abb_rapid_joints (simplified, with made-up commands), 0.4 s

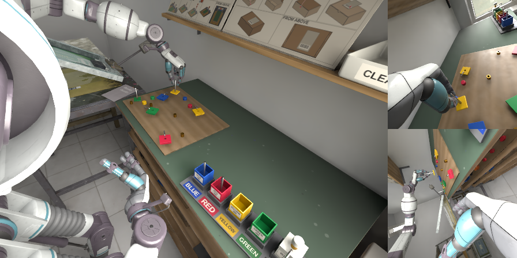R joints -6 44 -32 128 120 -39 37, 224 25 907, -29 82 50, 51 57 -64, 119, tips 21 -14 152, 30 130 154, 6 130 155. L joints 108 74 -107 98 111 -40 -41, 660 415 903, -2 1 -100, -62 78 1, 0, tips 21 -47 153, 24 -70 154, 8 -55 80. Torso joints 493. Base. Camera 171 -463 1395, 45 63 -63, 83 -56 3
T_ROB_R: MoveAbsJ [-6.1,44.4,-32.3,128.1,120.3,-39.1,37.1], v10, fine, tool0;
T_ROB_R: g_MoveTo 119.0;
T_ROB_R: Set_thumb [21.3,-13.6,151.9];
T_ROB_R: Set_index [29.9,129.6,153.6];
T_ROB_R: Set_middle [5.8,130.3,154.5];
T_ROB_L: MoveAbsJ [107.6,74.0,-106.7,98.4,110.7,-39.8,-41.1], v10, fine, tool0;
T_ROB_L: g_MoveTo 0.0;
T_ROB_L: Set_thumb [21.5,-47.2,152.7];
T_ROB_L: Set_index [24.4,-69.9,154.5];
T_ROB_L: Set_middle [8.5,-54.8,79.7];
Set_torso [492.9];
Set_base [0.0,0.0,0.0];

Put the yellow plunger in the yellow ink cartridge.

T_ROB_R: MoveAbsJ [-6.2,44.4,-32.3,128.1,120.3,-39.1,37.1], v10, fine, tool0;
T_ROB_R: Set_thumb [21.2,-13.5,151.9];
T_ROB_R: Set_index [30.0,129.5,153.6];
T_ROB_R: Set_middle [5.7,130.2,154.5];
T_ROB_L: MoveAbsJ [110.8,69.9,-108.9,110.5,96.6,-37.8,-20.7], v400, fine, tool0;
T_ROB_L: Set_thumb [22.4,-54.8,150.6];
T_ROB_L: Set_index [25.4,-62.6,152.2];
T_ROB_L: Set_middle [8.5,-55.2,79.3];
Set_torso [493.7];
Set_base [0.1,0.0,0.0];
